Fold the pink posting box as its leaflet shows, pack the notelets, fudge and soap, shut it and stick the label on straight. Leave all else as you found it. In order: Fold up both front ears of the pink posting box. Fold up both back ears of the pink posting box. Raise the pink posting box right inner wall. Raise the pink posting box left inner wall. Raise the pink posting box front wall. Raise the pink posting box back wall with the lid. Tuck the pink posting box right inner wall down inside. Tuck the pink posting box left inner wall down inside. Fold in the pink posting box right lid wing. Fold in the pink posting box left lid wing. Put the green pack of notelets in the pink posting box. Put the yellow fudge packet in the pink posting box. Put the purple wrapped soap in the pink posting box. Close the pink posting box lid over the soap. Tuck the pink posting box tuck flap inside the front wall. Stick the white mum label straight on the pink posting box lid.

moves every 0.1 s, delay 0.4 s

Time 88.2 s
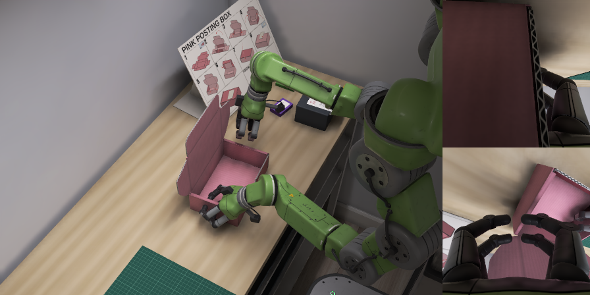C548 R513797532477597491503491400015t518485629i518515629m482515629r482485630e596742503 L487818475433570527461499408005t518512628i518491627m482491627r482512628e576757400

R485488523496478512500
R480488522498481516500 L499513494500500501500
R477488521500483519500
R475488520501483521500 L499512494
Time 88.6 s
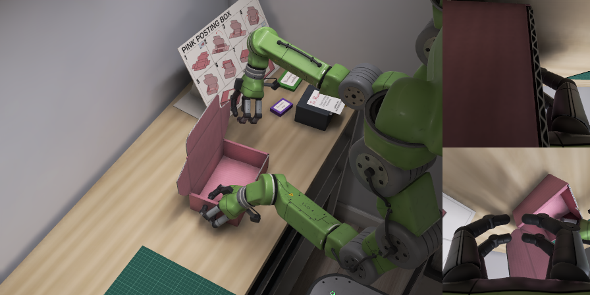C548 R512793542478592468538478410016t518484630i518516630m482516630r482484630e587737516 L487818475433570526461498408005t518511628i518490627m482491627r482512628e576757400

R476489518500485520500t500499500i500501500m500501500r500499500 L499512494500500501500
R481494506498491515500
R488499493495497510500t500498500i500502500m500502500r500498500
R492502485493500507500
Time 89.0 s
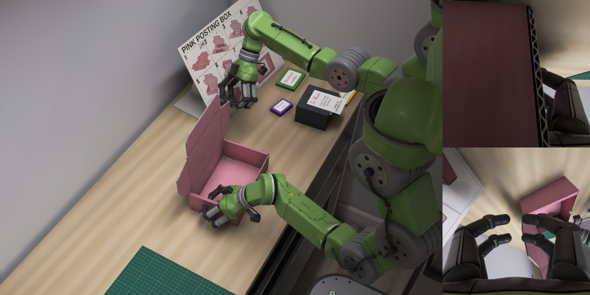C548 R504788551470585456566485426016t518484630i518516630m482516630r482484630e580732527 L487818475434570526461498408005t518511628i518490627m482491627r482512628e576757400

R495501484493501506500t500498500i500503500m500503500r500497500
R502501486495501505500t500498500
R508502487497501503500t500498500i500502500r500498500
R510503486497500503500t500495500i500504500m500507501r500496500
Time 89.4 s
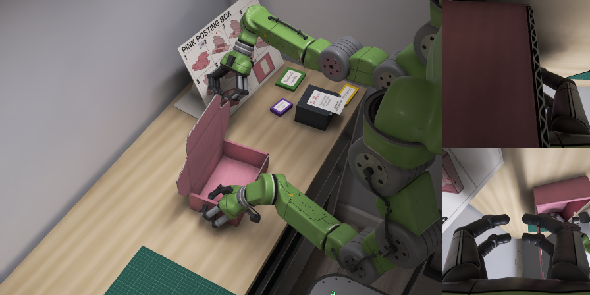C548 R497784554459575448578499438019t518483630i518517630m482517630r482483630e577730533 L487818475434570526461498408005t518511628i518490627m482491627r482512628e576757400

R509504483495500503500t500498500i500502500m500506502r500498500
R506505480493498505500t500494500i500506500m500511502r500494500 L499512495
R503506476490495507500t500499500i500502500m500508502r500498500 L499512495499500501500
R499508474489493508500t500494501i500507500m500512502r500493500
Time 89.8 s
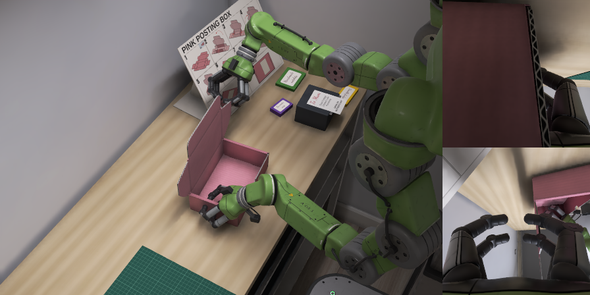C548 R497784549454568443578500437024t518480630i518520630m482518629r482480630e580734531 L487818475434570526462498408005t518511628i518490627m482491627r482512628e576757400

R495507474488492508500t500499500i500502500m500506501r500498500
R494506476490492506500t500493501i500506500m500509500r500494500
R494506477493492504500t500498500i500501500m500503500r500499500
R491506477497493502500t500494502i500507503m500507503r500494503
